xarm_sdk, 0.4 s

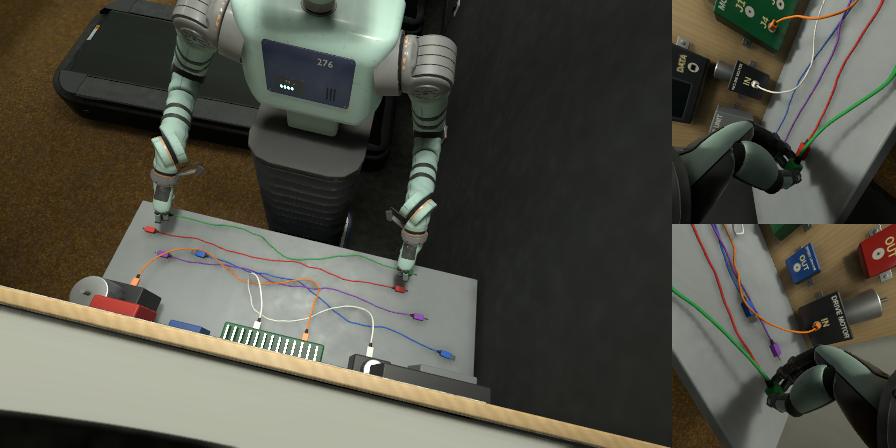R 301 -348 61, 4 -31 -95, 99 12 0, 11, tips 12 28 105, 21 51 106, 6 51 105. L 300 346 61, 4 31 -95, -99 11 -1, 11, tips 13 -27 105, 20 -51 106, 5 -51 105. Base. Camera 625 134 960, -42 -1 -91, -21 97 9
right.set_servo_cartesian([300.9, -348.0, 60.8, 179.7, 18.3, 96.6])
right.set_gripper_position(115)
right.move_thumb(12.5, 27.6, 104.8)
right.move_index(21.0, 50.8, 105.9)
right.move_middle(5.6, 51.4, 105.4)
left.set_servo_cartesian([299.6, 345.7, 60.8, -179.7, 18.3, -96.4])
left.set_gripper_position(116)
left.move_thumb(12.5, -27.1, 104.7)
left.move_index(20.2, -50.8, 105.8)
left.move_middle(5.1, -50.7, 105.4)
base.move(0.0, 0.0, 0.0)

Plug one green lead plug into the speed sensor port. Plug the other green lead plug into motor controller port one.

right.set_servo_cartesian([324.6, -311.1, 114.1, 179.0, 21.0, 113.2])
right.set_gripper_position(0)
right.move_thumb(15.7, 48.1, 96.8)
right.move_index(18.0, 40.2, 101.9)
right.move_middle(4.6, 41.9, 101.4)
left.set_servo_cartesian([327.7, 304.9, 118.0, -179.0, 21.1, -113.0])
left.set_gripper_position(0)
left.move_thumb(14.6, -47.7, 97.2)
left.move_index(18.1, -40.8, 101.8)
left.move_middle(4.9, -41.3, 100.9)
base.move(0.1, 0.0, 0.0)
